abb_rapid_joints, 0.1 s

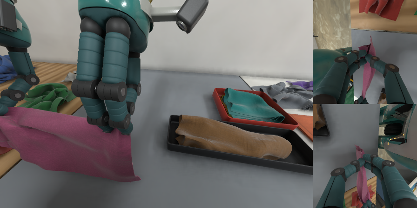R joints 85 16 -65 88 -74 99 89, 276 83 147, -50 -2 -87, -86 -2 50, 0, tips 0 -9 145, 12 3 146, -12 4 147. L joints 87 81 -87 120 -63 89 55, 269 276 147, -50 -2 -87, 87 3 -50, 0, tips 0 10 145, 12 -4 147, -12 -2 147. Torso joints 480. Base. Head 12 38. Camera 193 18 247, 77 16 -62, 21 -98 0
T_ROB_R: MoveAbsJ [85.4,15.5,-64.7,87.8,-73.7,99.3,89.2], vmax, fine, tool0;
T_ROB_R: g_MoveTo 0.0;
T_ROB_R: Set_thumb [0.0,-8.7,144.7];
T_ROB_R: Set_index [11.5,3.0,146.0];
T_ROB_R: Set_middle [-11.5,4.0,146.5];
T_ROB_L: MoveAbsJ [87.3,81.2,-86.8,120.4,-62.9,88.5,55.3], vmax, fine, tool0;
T_ROB_L: g_MoveTo 0.0;
T_ROB_L: Set_thumb [0.0,9.6,145.3];
T_ROB_L: Set_index [11.5,-4.1,146.6];
T_ROB_L: Set_middle [-11.5,-1.9,146.7];
Set_torso [480.3];
Set_base [0.0,0.0,0.0];
Set_head [12.1,38.0];

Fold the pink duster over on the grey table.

T_ROB_R: MoveAbsJ [84.6,15.5,-64.8,88.4,-73.1,98.9,89.6], vmax, fine, tool0;
T_ROB_R: Set_thumb [0.0,5.0,138.0];
T_ROB_R: Set_index [11.5,-7.0,141.2];
T_ROB_R: Set_middle [-11.5,-7.6,141.5];
T_ROB_L: MoveAbsJ [86.7,81.2,-87.0,121.0,-62.5,88.4,55.4], vmax, fine, tool0;
T_ROB_L: g_MoveTo 0.6;
T_ROB_L: Set_thumb [0.0,-5.0,138.3];
T_ROB_L: Set_index [11.5,7.5,141.0];
T_ROB_L: Set_middle [-11.5,10.5,140.4];
